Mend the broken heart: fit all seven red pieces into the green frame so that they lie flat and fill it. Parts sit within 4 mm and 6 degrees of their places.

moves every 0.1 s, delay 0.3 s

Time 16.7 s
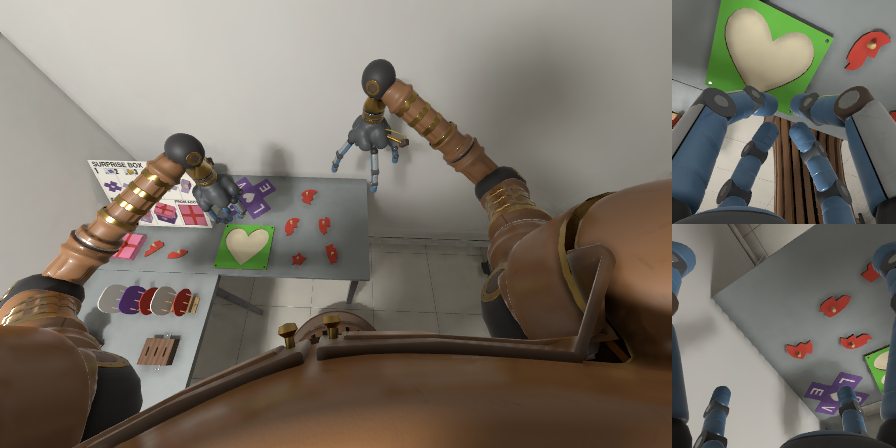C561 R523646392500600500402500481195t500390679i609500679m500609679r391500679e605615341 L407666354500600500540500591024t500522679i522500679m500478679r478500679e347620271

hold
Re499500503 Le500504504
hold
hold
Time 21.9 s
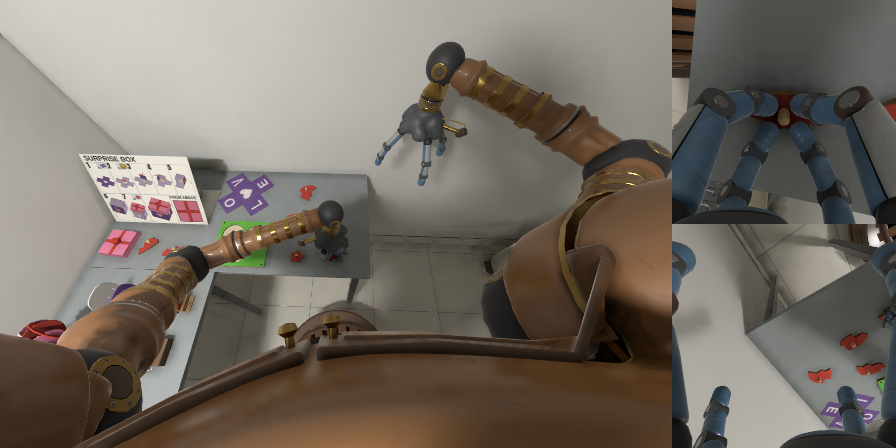C561 R560640392500600500402500481195t500390679i609500679m500609679r391500679e639585326 L493716338500600500410500544024t500522679i522500679m500478679r478500679e397647297

L499500499t500494500i495500500m500506500r505500500
Lt500494500i495500500m500506500r505500500
Li494500500m500502500r506500500
Lt500500499i494500500m500501499r501500500
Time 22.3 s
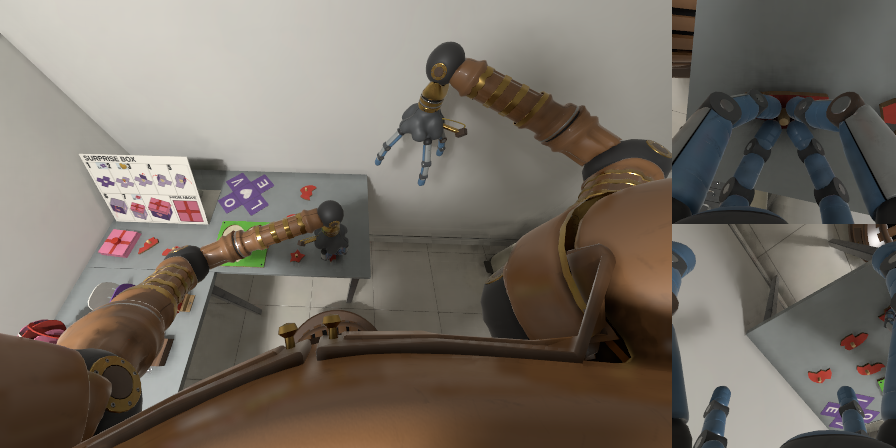C561 R560640392500600500402500481195t500390679i609500679m500609679r391500679e639585326 L493716338500600500410500544012t500515679i517500679m500484679r483500679e397647297

Lt500495497i495500497m500508496r505500497
Lt500492496i492500494m500512494r509500494
L500499499
L499492499
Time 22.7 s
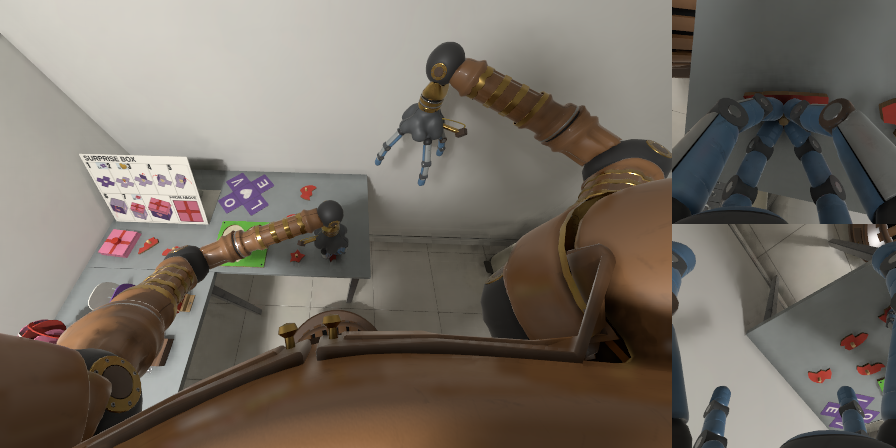C561 R560640392500600500402500481195t500390679i609500679m500609679r391500679e639585326 L493716338500600500410500544009t500513680i513500681m500485680r485500680e397647297

L499484499t500494496
L499474499
L500468499
L499478499
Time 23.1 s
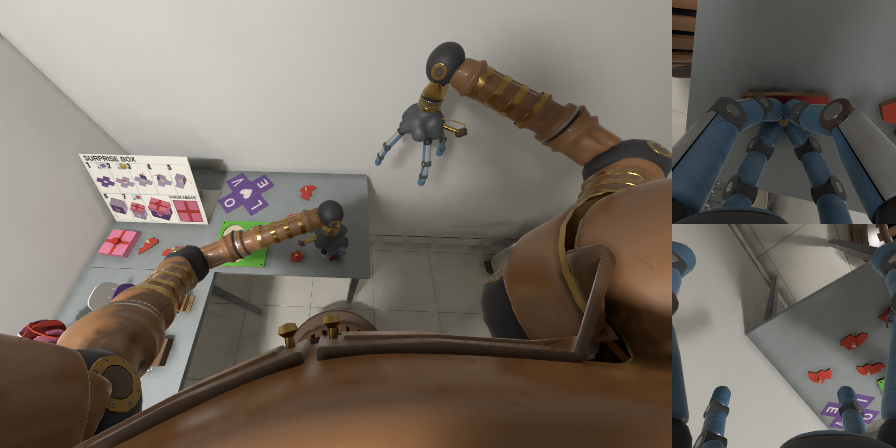C561 R560640392500600500402500481195t500390679i609500679m500609679r391500679e639585326 L493713338500600500410500544007t500512680i513500679m500485680r486500679e396646298

hold
L499499499
hold
L497499499500498500500
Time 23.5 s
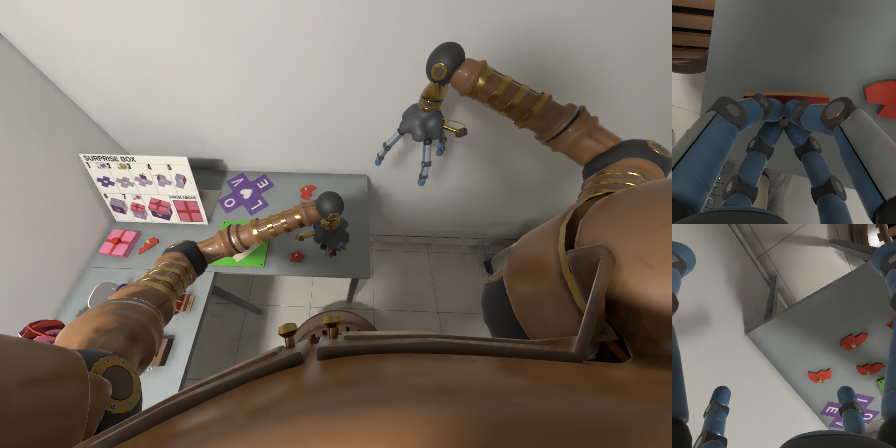C561 R560640392500600500402500481195t500390679i609500679m500609679r391500679e639585326 L493704338500600500410500544007t500512679i513500679m500486680r486500679e396644300

L485497499500491500500e491501493
L471495499500482500500e482504482
L459493499500475500500e472500479
L452492499500470500500e464493481
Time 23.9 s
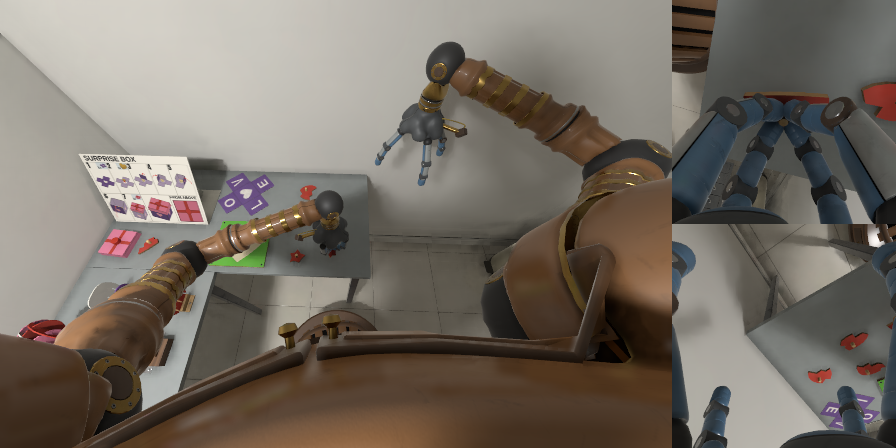C561 R560641392500600500402500481195t500390679i609500679m500609679r391500679e639585326 L488703338500600500406500535007t500512679i513500679m500486680r486500679e394645298

L448493499500468500500e460487483
L447495500499468500500e465492476
L447497500499468500500e468493473
L447498499499468501500e469491473
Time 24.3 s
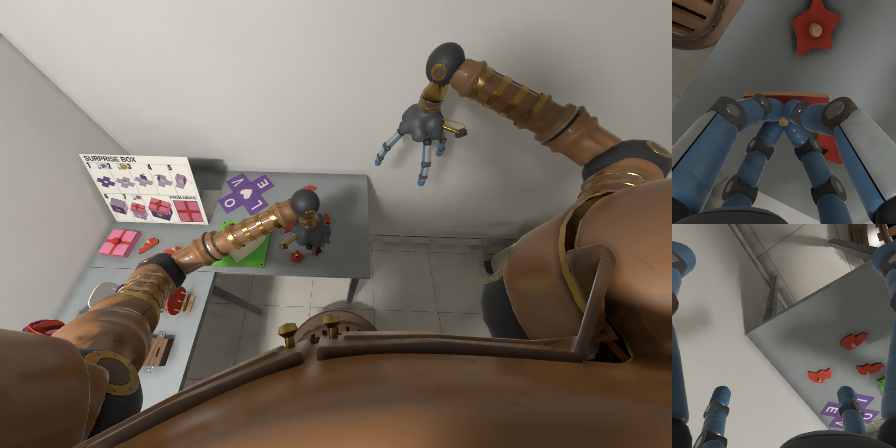C561 R560641392500600500402500481195t500390679i609500679m500609679r391500679e639585326 L471700338500600501400501496007t500512679i513500679m500486680r486500679e379643289

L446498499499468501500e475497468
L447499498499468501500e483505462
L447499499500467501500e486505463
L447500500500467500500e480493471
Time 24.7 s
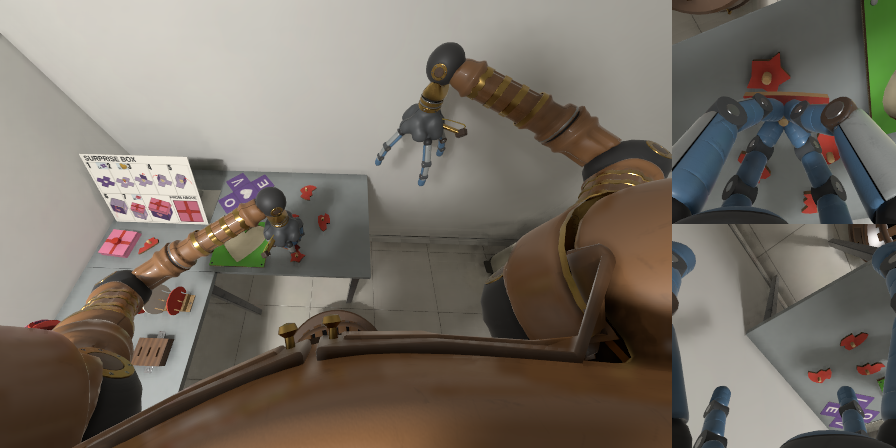C561 R560641392500600500402500481195t500390679i609500679m500609679r391500679e639585326 L447700338500600500414500448007t500512679i513500679m500486680r486500679e365641274

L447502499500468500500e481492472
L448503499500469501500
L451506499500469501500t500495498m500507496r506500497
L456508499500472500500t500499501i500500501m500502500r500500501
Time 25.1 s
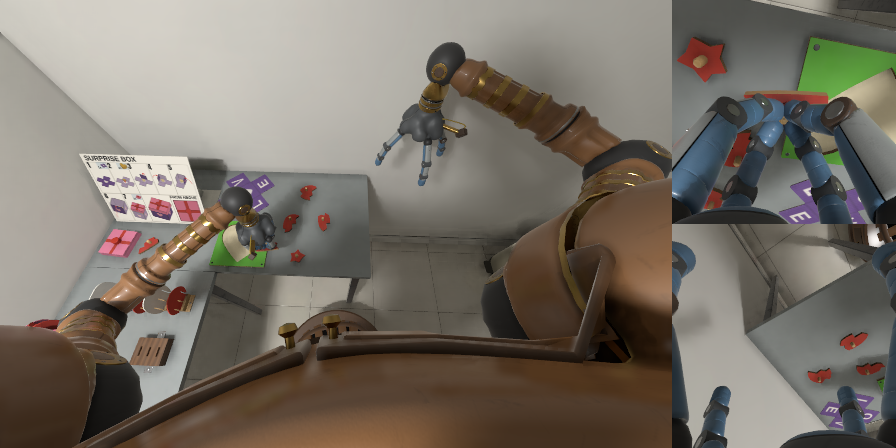C561 R560641393500600500402500481195t500390679i609500679m500609679r391500679e640585326 L421700338501600500456501410002t500511678i512500678m500489679r488500678e358640258

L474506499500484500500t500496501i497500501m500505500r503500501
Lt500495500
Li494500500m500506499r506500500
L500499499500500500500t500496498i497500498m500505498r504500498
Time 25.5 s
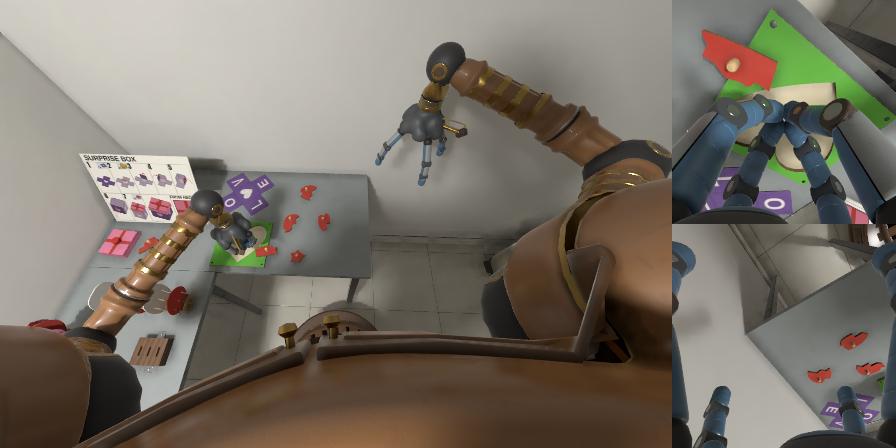C561 R560640393500600500402500481195t500390679i609500679m500609679r391500679e640585326 L407703338501600500486500401003t500511680i513500679m500488680r487500679e358643246

L507496500500506500500t500498498i499500498m500502498r502500498
L517492502500514500500t500505498i504500498m500496498r496500498
L524489503500520501500t500511499i508500499m500491498r492500498
L527488504500523501500t500512500i509500499m500490498r491500499
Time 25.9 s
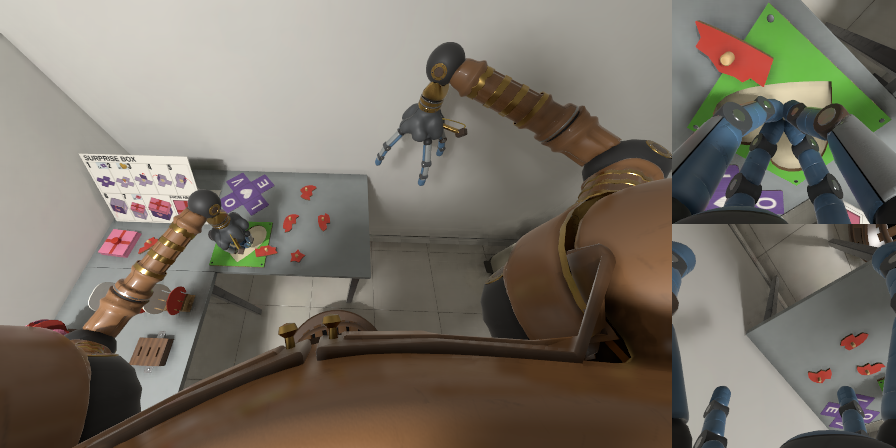C561 R560641393500600500402500481195t500390679i609500679m500609679r391500679e639585326 L408702339501600500483500401002t500510681i513500680m500488681r487500681e358643247

L526489503500520500500t500508500
L520490502500514500500
L512494501500508500500
hold
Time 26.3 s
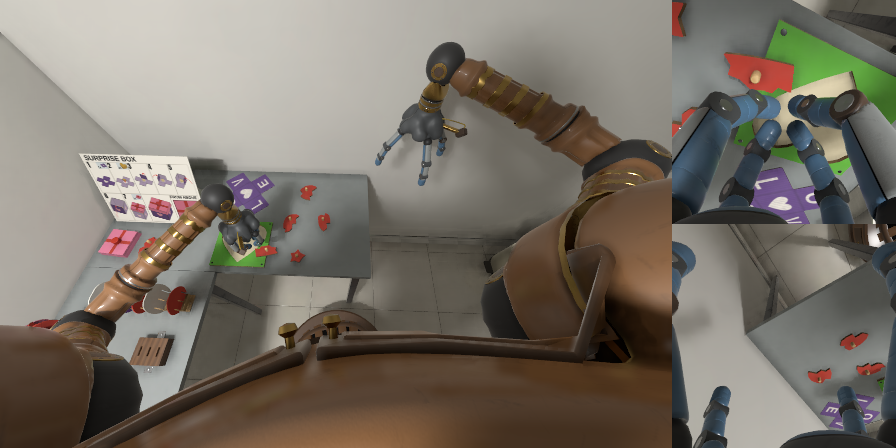C561 R560641393500600500402500481195t500390679i609500679m500609679r391500679e639585326 L418697340500600500454500411022t500522680i520500679m500480678r480500679e356639258

L500499499
hold
L500500499
L504508496
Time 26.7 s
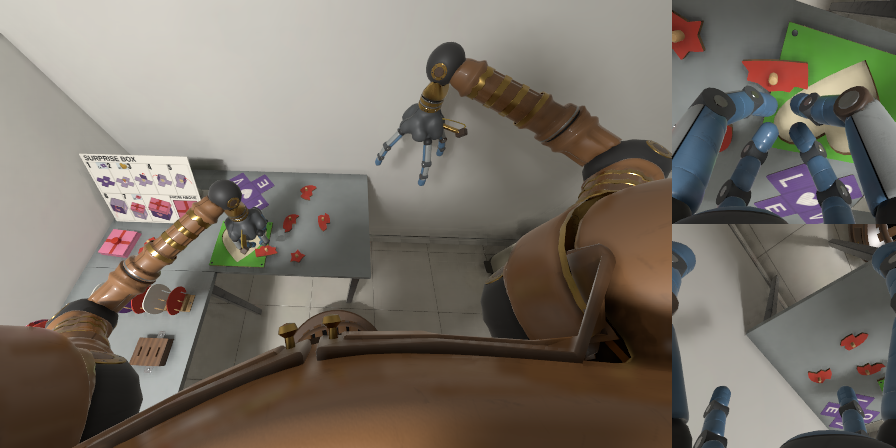C561 R560640392500600500402500481195t500390679i609500679m500609679r391500679e639585326 L422696341499600500448499415025t500522679i522500679m500478679r478500679e357638261

L509519492
L510527492
L507530494
L503526496
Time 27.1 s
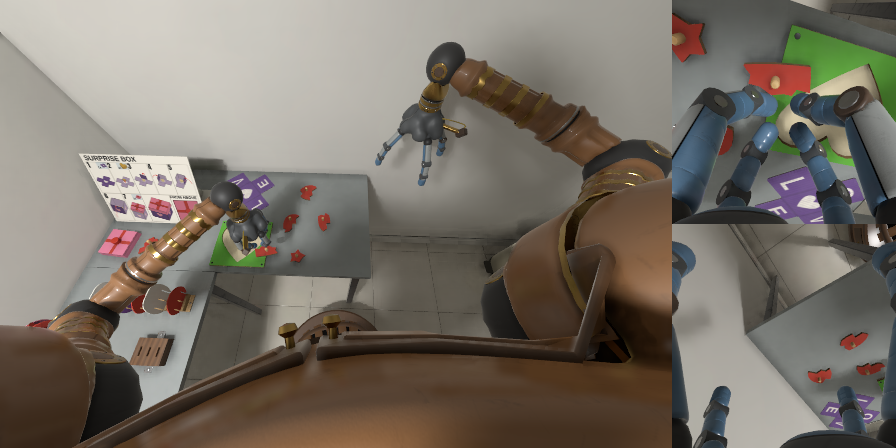C561 R560641392500600500402500481195t500390679i609500679m500609679r391500679e639585326 L424700340500600500448499415025t500522679i522500679m500478679r478500679e358640260

L501520498
L500512499
hold
hold
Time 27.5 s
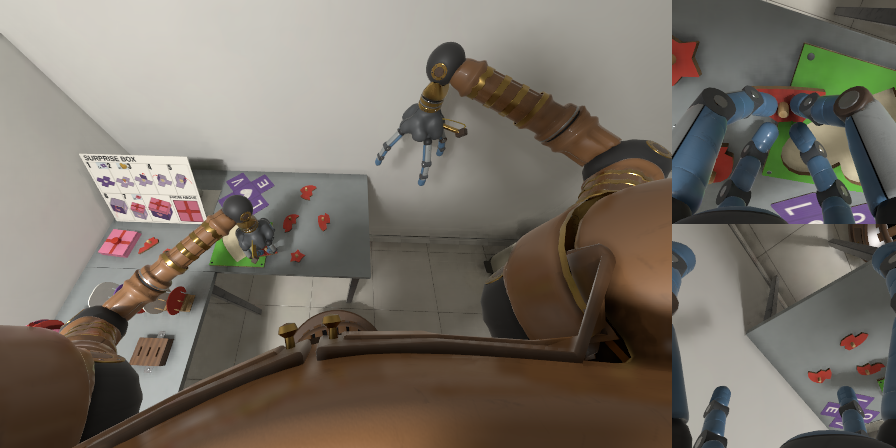C561 R560640393500600500402500481195t500390679i609500679m500609679r391500679e639585326 L426712338500600499448499415025t500522679i522500679m500478679r478500679e361643257

Lt500498500i499500500r501500500
Lt500494500i495500500m500504500r505500500
hold
Lt500494499i495500500m500504500r506500500
Lt500494500i495500500m500505500r506500500
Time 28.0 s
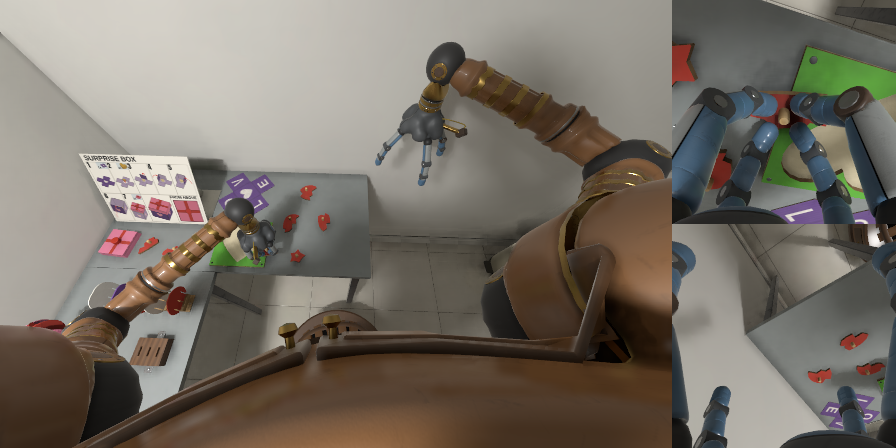C561 R560640393500600500402500481195t500390679i609500679m500609679r391500679e639585326 L426713338500600500448500415024t500521679i522500679m500478679r478500679e361643257

Lt500494500i495500500m500505500r506500500
Lt500495500i495500500m500505500r506500500
Lt500499499i494500499m500500499r502500499
Lt500496497i495500497m500505497r506500496
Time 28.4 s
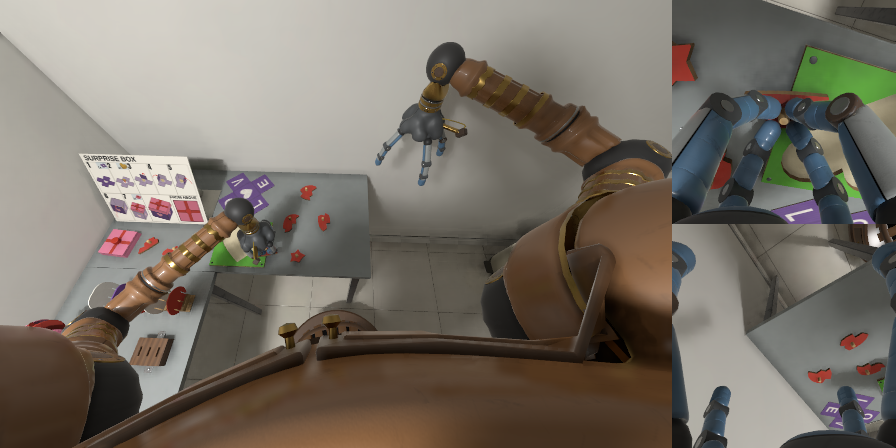C561 R560641393500600500402500481195t500390679i609500679m500609679r391500679e639585326 L426713338500600500448500415011t500514679i516500679m500483679r485500679e361643257

Lt500494496i492500495m500509495r509500494
Li494500495m500508496r508500495
L500495498t500495498
L500488498
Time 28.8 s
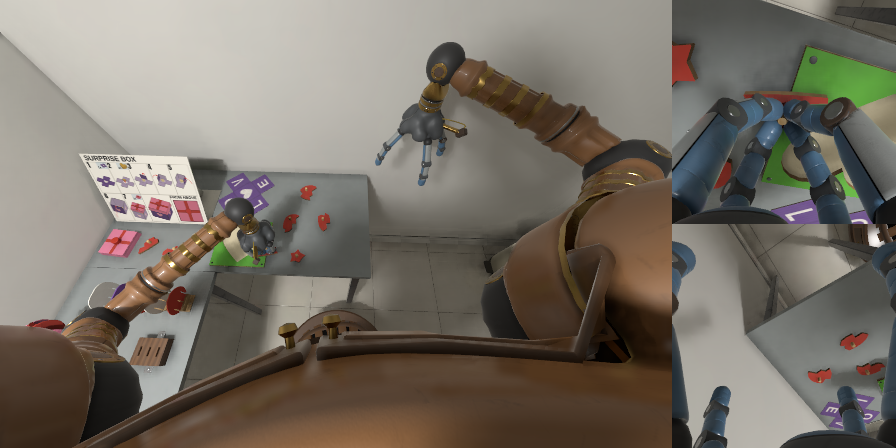C561 R560641393500600500402500481195t500390679i609500679m500609679r391500679e639585326 L426713338500600500448500415009t500512679i514499679m500484679r486500679e361643257

L499477499
L500468499e494491508
L500474499t500495497i493500496r508500496e495492508
hold
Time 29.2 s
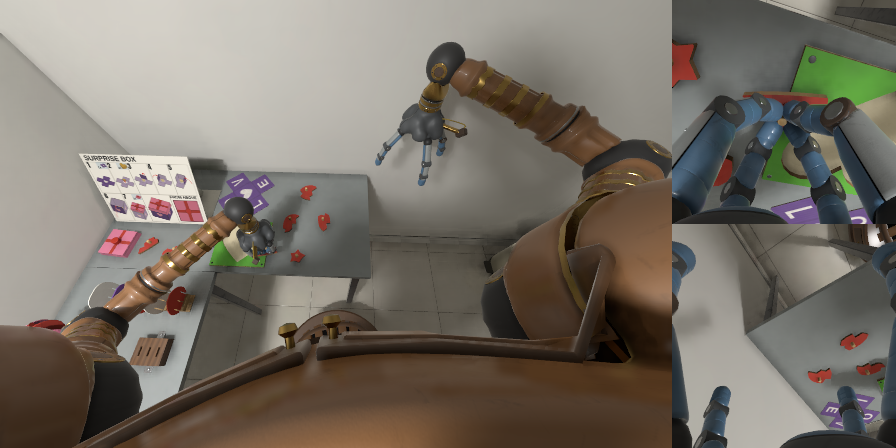C561 R560640392500600500402500481195t500390679i609500679m500609679r391500679e639585326 L426709338500600500448500415008t500512679i514499678m500484679r487500679e360642258

Lm500508496
hold
L499499499
L489499499500493500500
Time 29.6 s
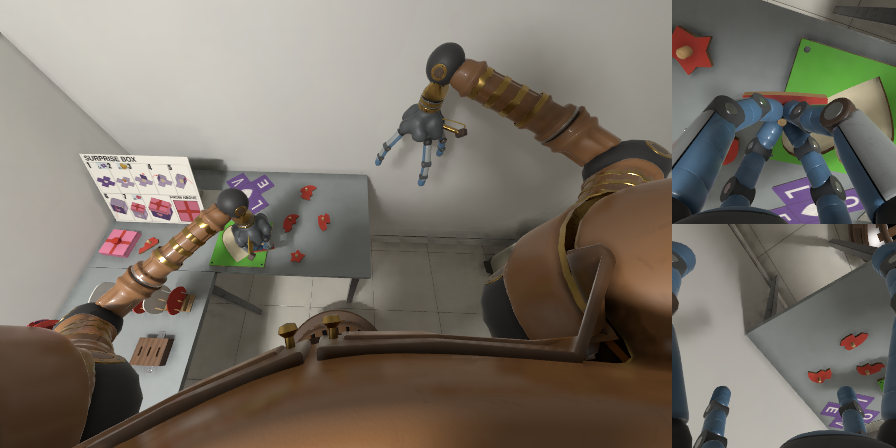C561 R560641393500600500402500481195t500390679i609500679m500609679r391500679e639585326 L426701338500600500448500415007t500512679i514499678m500484679r487500679e358640259

L474501499501484500500
L461502499501476500500
L454503498500471500500
L459509498500474500500
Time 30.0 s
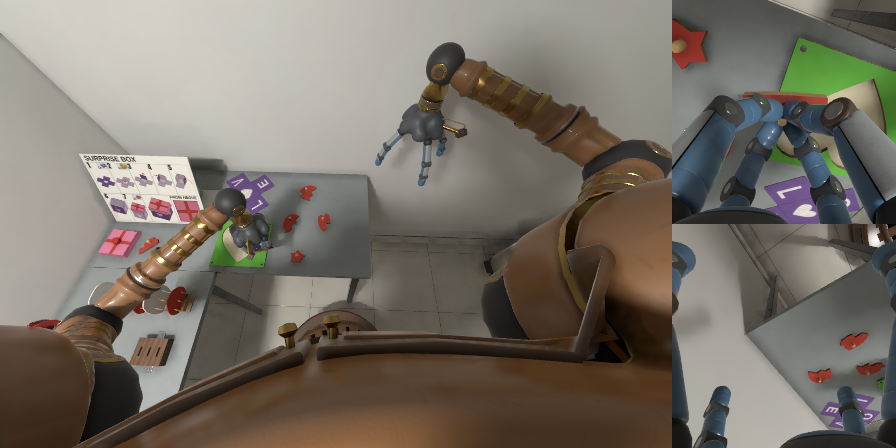C561 R560641392500600500402500481195t500390679i609500679m500609679r391500679e639585326 L420701338500600500458500409007t500512679i514499678m500484679r487500679e358641255

L470516499500481500500
L483519500500489500500
L494519499
L500513499500499501500
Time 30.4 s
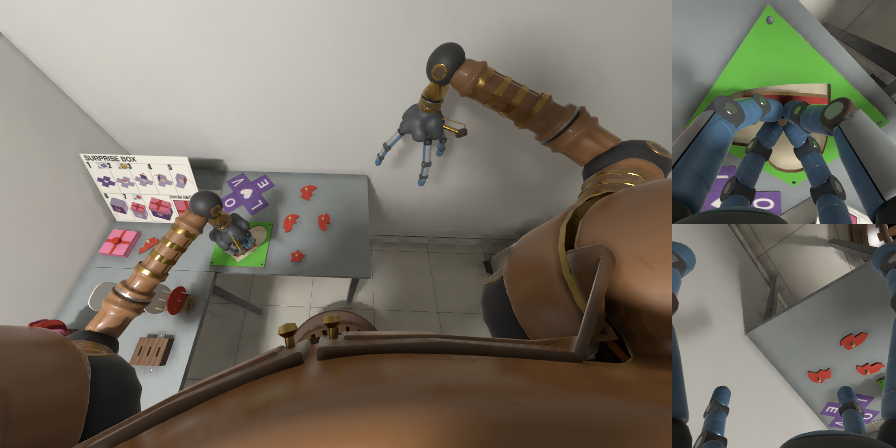C561 R560641393500600500402500481195t500390679i609500679m500609679r391500679e640585326 L404706338500600500495500400007t500512679i514499678m500484679r487500679e360645244

hold
hold
hold
hold
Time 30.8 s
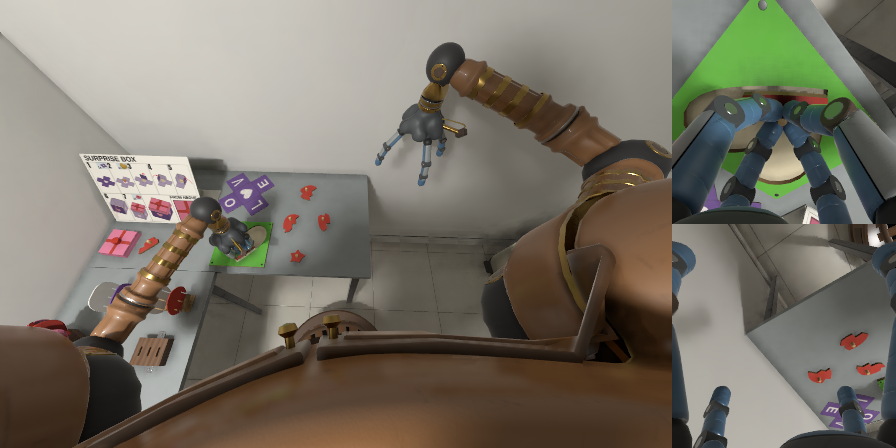C561 R560641393500600500402500481195t500390679i609500679m500609679r391500679e639585326 L402711338500600499499499400007t500512679i514499678m500484679r487500679e361647242

L499502499
L499504498
L499504498
L500503499
L500503499
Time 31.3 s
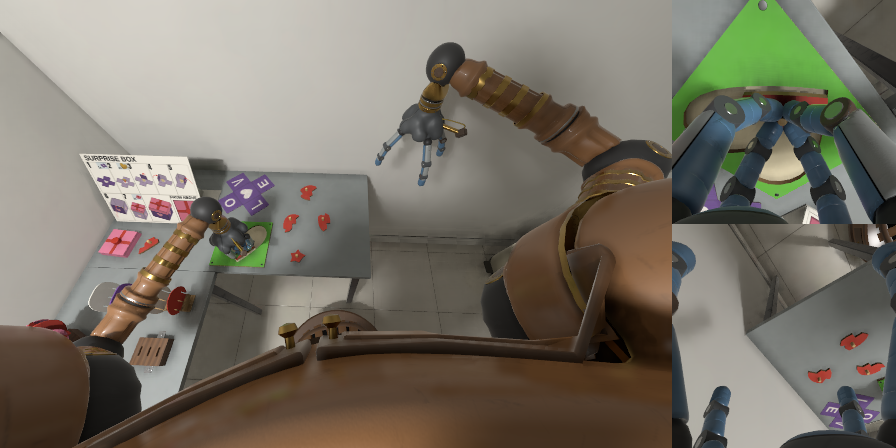C561 R560641393500600500402500481195t500390679i609500679m500609679r391500679e639585326 L402712338500600500498500400007t500512679i514499678m500484679r487500679e361647242

L500503499
L500503499
L500502498
L500501497
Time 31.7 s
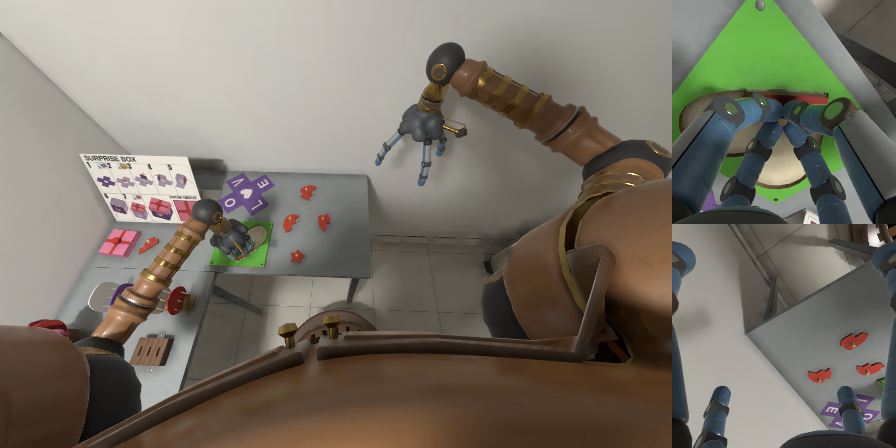C561 R560641393500600500402500481195t500390679i609500679m500609679r391500679e639585326 L402714338500600500498500400007t500512679i514499678m500484679r487500679e362647242

L500501497
hold
L499500499i494500497m499508496
hold
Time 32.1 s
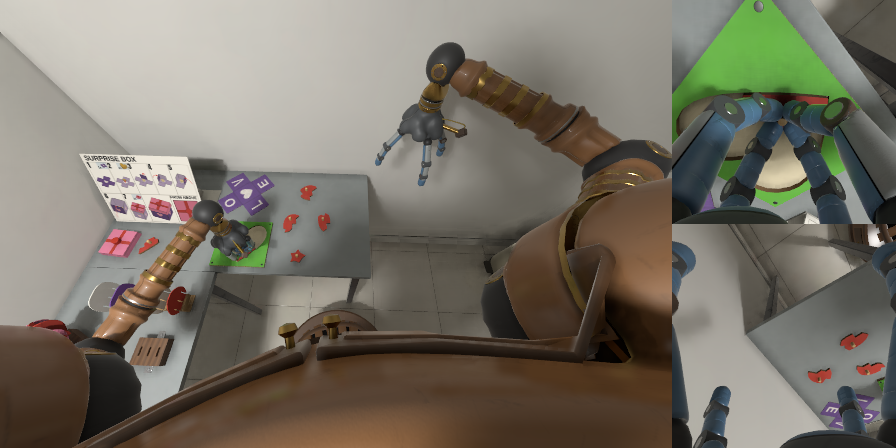C561 R560641393500600500402500481195t500390679i609500679m500609679r391500679e639585326 L402715337500600500498500400007t500512679i514499678m500484679r487500679e362648241

hold
Lt500497499i497500499m500504498r504500498
Lt500499500i499500500m501500500r501500500
Lt500501500i501500500m500499500r499500500
Lt500502500i502500500m500498500r498500500
L500501499t500503499i502500499m500498499r497500499
Lt500503500i503500500m500497500r497500500
Lt500508500i507500500m500493500r493500500
Li506500500m500495500
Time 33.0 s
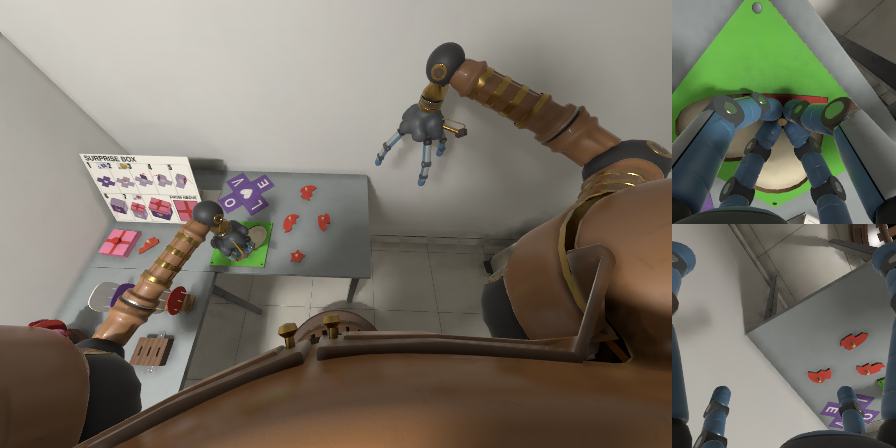C561 R560641393500600500402500481195t500390679i609500679m500609679r391500679e639585326 L402715337500600500498500400012t500514679i516500679m500482679r485500679e362648241

Lm500497500
hold
Lt500501500
hold
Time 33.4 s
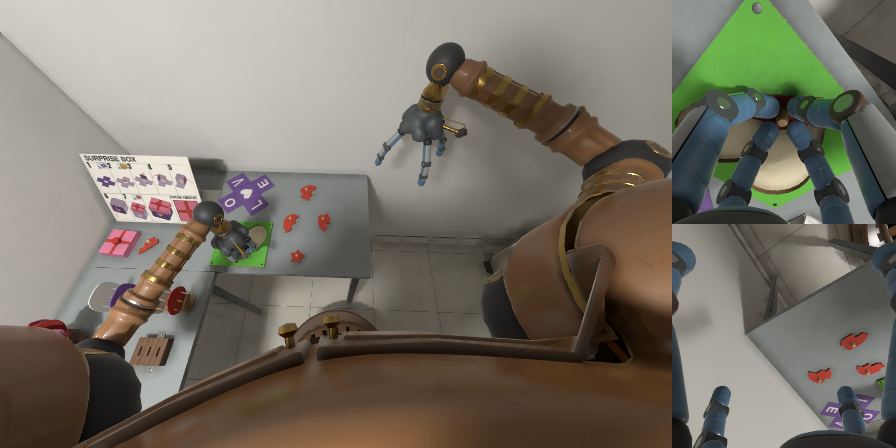C561 R560641393500600500402500481195t500390679i609500679m500609679r391500679e639585326 L402715337500600500498500400024t500521679i521500678m500477678r479500679e362648241

hold
L499488499
L501475499501499500500e494494506
L509467503501496500500
L518465508500492500500e497494525
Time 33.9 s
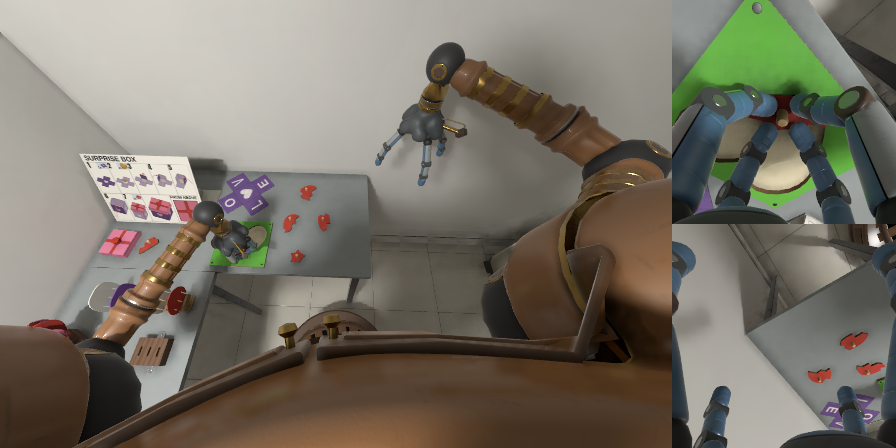C561 R560641393500600500402500481195t500390679i609500679m500609679r391500679e639585326 L402713337500600500498500400025t500522679i522500678m500477679r478500679e361647241

L530472515499490500500e490483542
L540483520499489500500e494482551
L545491523500489499500e502485552
L546494523500489499500e514495548
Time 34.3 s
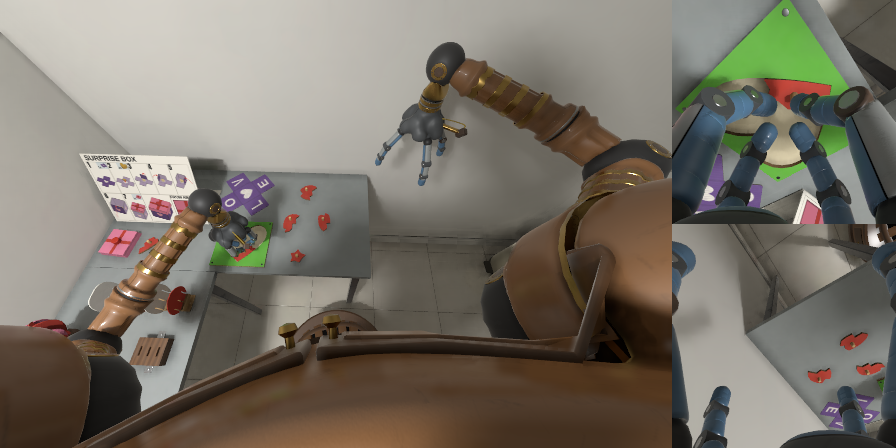C561 R560640393500600500402500481195t500390679i609500679m500609679r391500679e639585326 L410699341499600500509500400025t500522679i522500678m500477679r478500679e358643252

L546495522501489500500e523502543
L547497521501489499500e521496544
L546498522501488499500e522494544
L545498523501488500500e530501539
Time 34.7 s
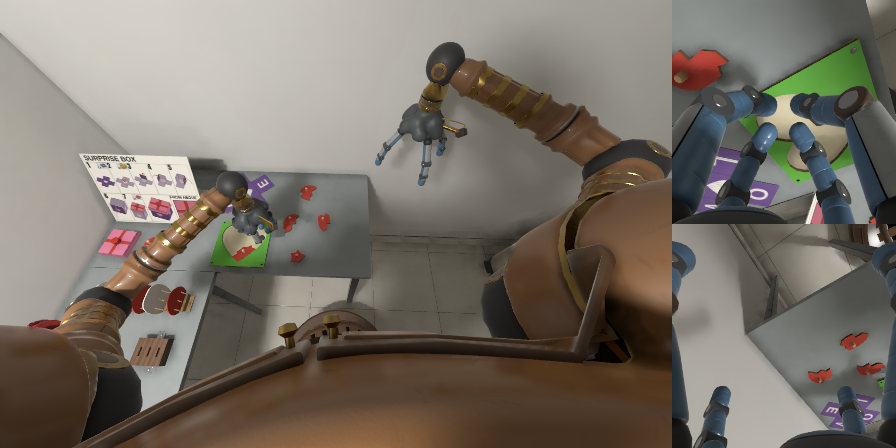C561 R560641392500600500402500481195t500390679i609500679m500609679r391500679e639585326 L430696351499600499526500403025t500522679i522500678m500477679r478500679e364640272

L545499523501489499500e535504535
L545500522501489499500e536503532
L545501522501489500500e537502531
L544503522502489500500e538500529
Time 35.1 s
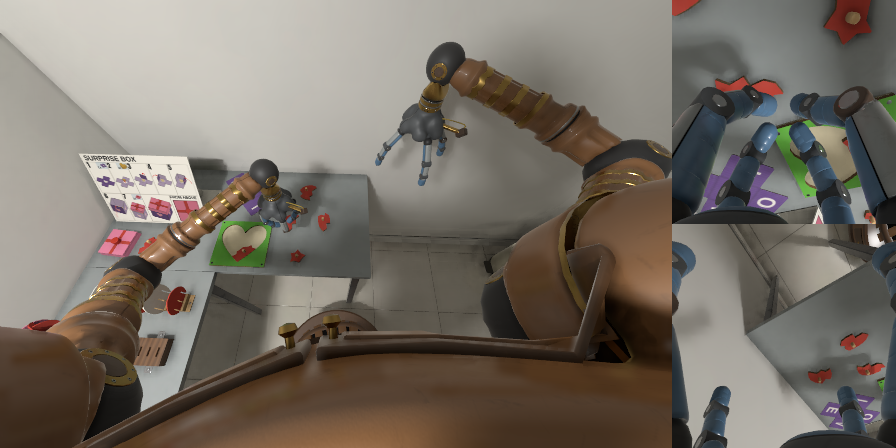C561 R560641392500600500402500481195t500390679i609500679m500609679r391500679e639585326 L450696362499600499543499410025t500522679i522500678m500477679r478500679e376639291

L540504520502490499500e534499525
L535504517502492499500e530498521
L527504513502494499500e525498516
L519503510501496499500
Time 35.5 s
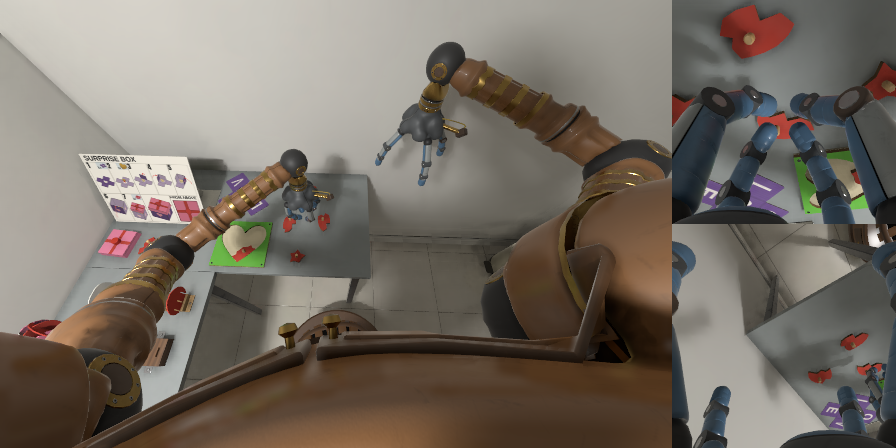C561 R560640392500600500402500481195t500390679i609500679m500609679r391500679e639584325 L472697372499600499559499419025t500522679i522500678m500477679r478500679e392639304

L509501505501498499500
hold
hold
hold
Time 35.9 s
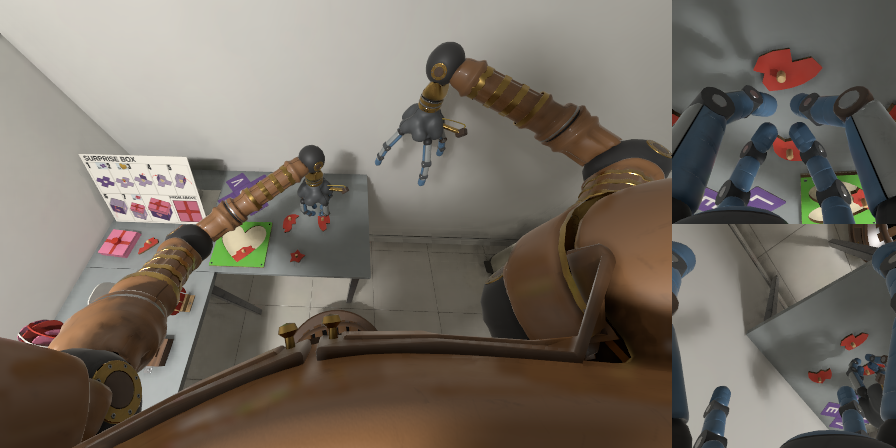C561 R560641392500600500402500481195t500390679i609500679m500609679r391500679e639585325 L479698376500600499563499422025t500522679i522500678m500477679r478500679e400638309

L504512499
L509525498
L508531498
L504530499e508506498
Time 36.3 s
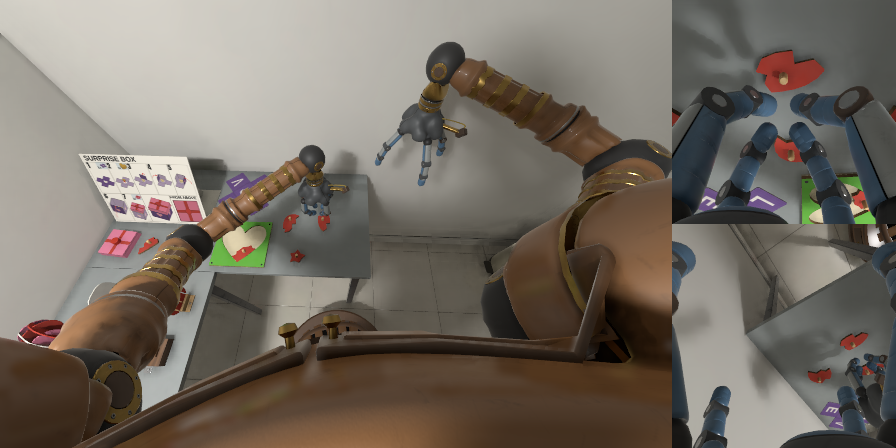C561 R560640392500600500402500481195t500390679i609500679m500609679r391500679e639585326 L480700377500600500563500422025t500522679i522500678m500477679r478500679e401639308

L502525498e505504498
L500518498e504503498
L499509499
hold
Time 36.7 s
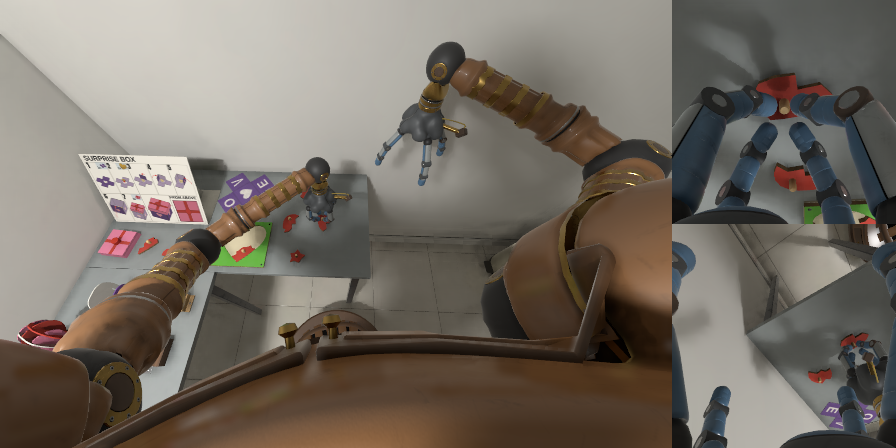C561 R560640392500600500402500481195t500390679i609500679m500609679r391500679e639585325 L482713376500600499563500422025t500522679i522500678m500477679r478500679e405642307

hold
Lt500497500i498500501m500502501r503500500
Lt500495500i496500501m500504501r505500500
Lt500495500m500505500r506500500
Lt500494500i494500500m500506500r506500500
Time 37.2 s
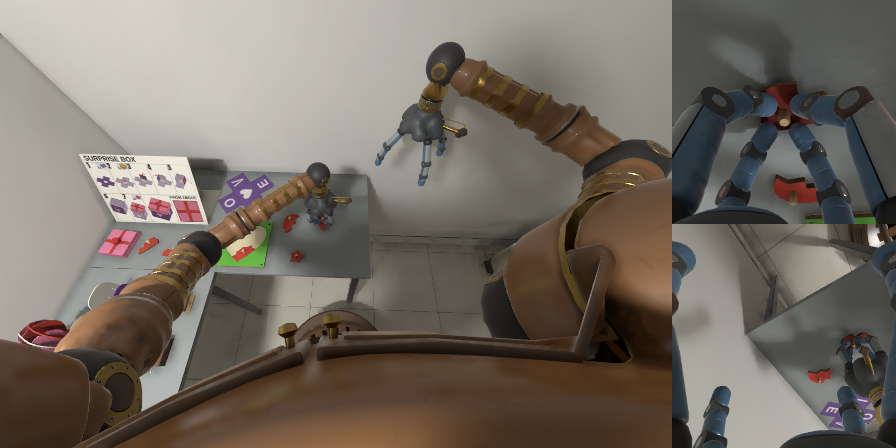C561 R560641392500600500402500481195t500390679i609500679m500609679r391500679e639585326 L482716376500600500563500422025t500522679i522500679m500477679r478500679e405643306

Lt500494499i494500499m500507499r506500499
Lt500494500i494500500r506500500
Lt500495500i494500500m500506500r506500500
Lt500499499i498500498m500503498r502500498
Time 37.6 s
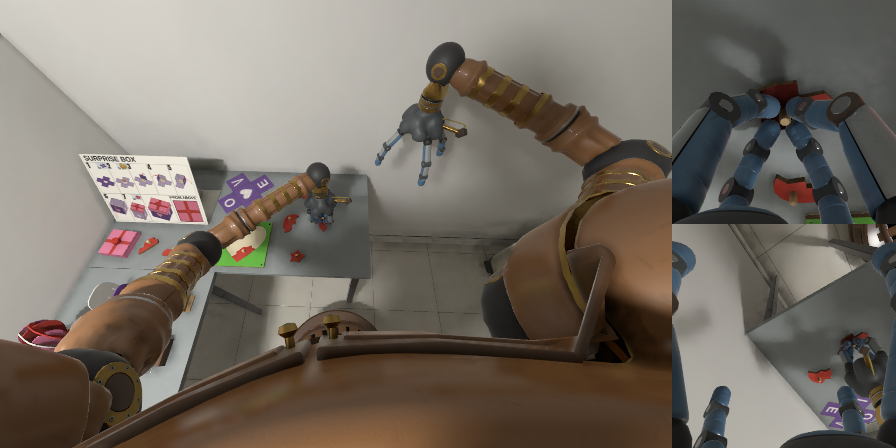C561 R560641392500600500402500481195t500390679i609500679m500609679r391500679e639585326 L482716376500600500563500422012t500515679i517500679m500483679r485500679e405643306

Lt500496496i493501495m500508495r507501495
Lt500495496i492501494m500509494r508501494
L499498498m500508496
L499492498i493500496r507500496
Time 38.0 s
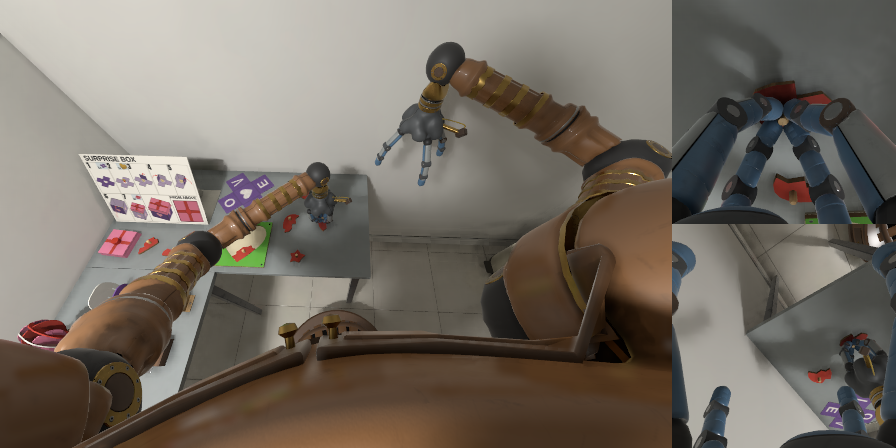C561 R560641392500600500402500481195t500390679i609500679m500609679r391500679e639585326 L482716376500600500563500422008t500513679i515500679m500486679r487500679e405643306

L499485499
L499474500
L499468499
L500478498
